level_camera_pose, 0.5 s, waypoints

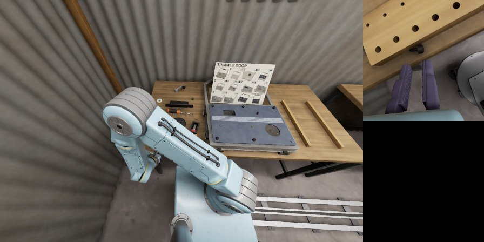R -123 682 248, 24 71 66, 94 0 -35, 18. Base. Head 0 55. Camera 740, 0 82 57, 100 0 0
R469671312524571566594500465018 B500500500 E500500

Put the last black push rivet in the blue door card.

R472678318524571566594500466018
